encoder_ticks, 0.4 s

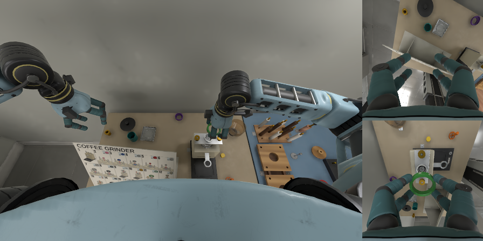R joints 65 49 -77 133 -107 97 81, 331 -126 1058, 1 0 -100, -100 0 -1, 38, tips 19 -27 131, 19 27 130, -19 26 130, -19 -27 130. L joints 98 88 -95 137 -88 92 -21, 331 298 1125, 0 0 -100, 35 -94 0, 44, tips 19 30 131, 19 -30 131, -19 -31 131, -19 30 131. Torso joints 844. Base. Head 0 62. Camera 117 1 1525, 47 0 -88, 0 -100 0
2783,2600,1176,3559,834,3146,2972,38,19,-27,131,19,27,130,-19,26,130,-19,-27,130,3161,3046,971,3606,1052,3093,1815,44,19,30,131,19,-30,131,-19,-31,131,-19,30,131,844,0,0,2048,2047,2752

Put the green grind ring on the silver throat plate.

2739,2591,1132,3524,759,3099,2955,23,19,-24,130,19,22,129,-19,22,130,-19,-22,129,3160,3046,971,3606,1052,3093,1814,45,19,31,131,19,-31,131,-19,-31,131,-19,31,131,844,0,0,2048,2046,2752
